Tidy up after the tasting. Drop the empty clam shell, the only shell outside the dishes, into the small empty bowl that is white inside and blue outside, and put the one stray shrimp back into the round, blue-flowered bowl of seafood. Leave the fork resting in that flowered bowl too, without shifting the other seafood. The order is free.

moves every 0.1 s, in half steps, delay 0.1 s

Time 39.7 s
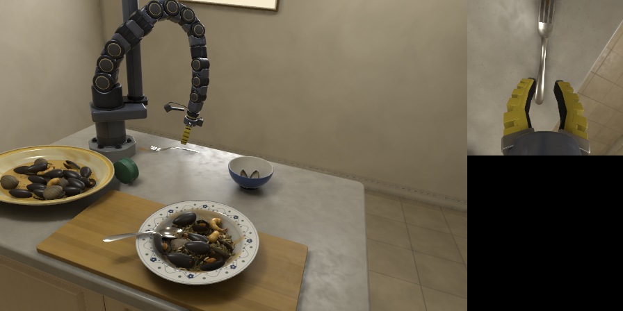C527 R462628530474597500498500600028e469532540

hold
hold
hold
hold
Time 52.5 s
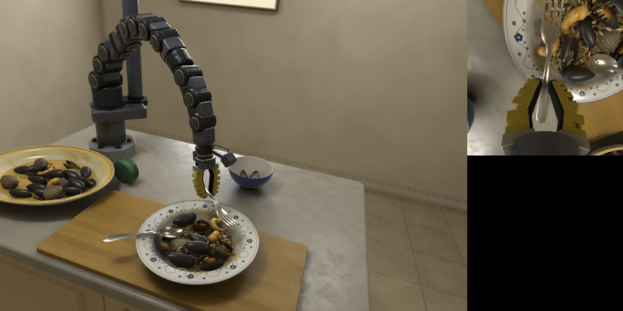C527 R492612418511598483417500444009e460529451

hold
hold
hold
hold
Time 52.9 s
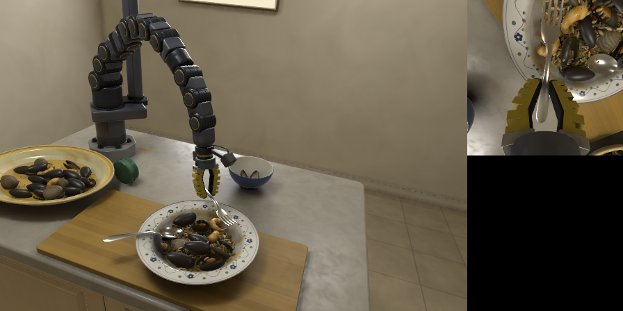C527 R491612418511598483417500444009e460529451

hold
R500518500500498500500
R501536501500496500500
R503534500
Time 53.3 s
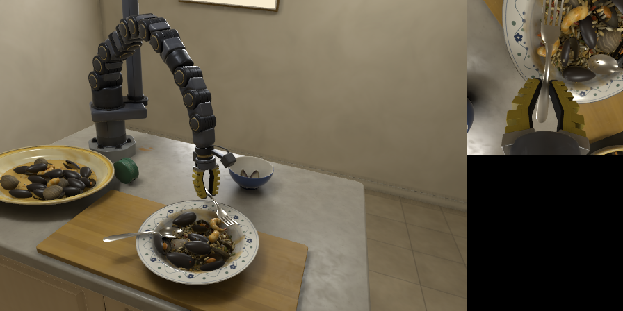C527 R492616419511598483418500443009e461532450

R501524499
R500520500
R499518501501500501500
hold
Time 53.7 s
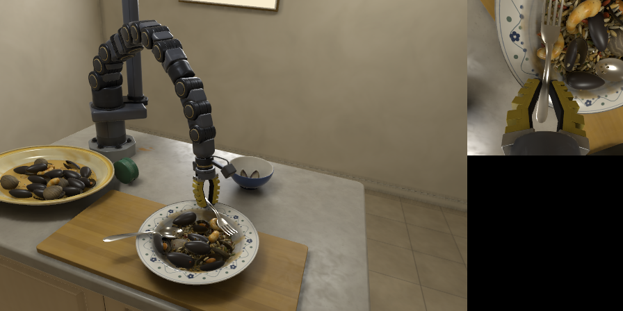C527 R492620418512598483418500443009e462536450

R500502500500500500518
R500500500
hold
hold
